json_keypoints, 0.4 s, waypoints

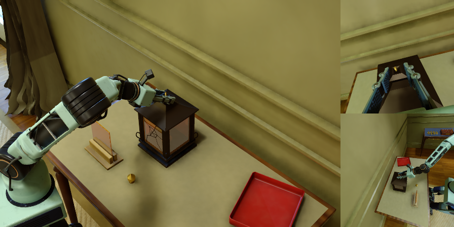R 586 125 268, 78 20 -60, 24 -97 0, 40. Base. Camera 0 -965 1285, 36 65 -66, 87 -50 -2
{"arm": {"points": [492.8, 100.9, 339.4, 579.0, 153.4, 268.0, 593.6, 95.6, 268.0]}, "base": [0.0, 0.0, 0.000]}

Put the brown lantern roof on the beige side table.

{"arm": {"points": [492.1, 81.9, 475.1, 578.7, 132.0, 404.4, 592.3, 84.4, 404.6]}}
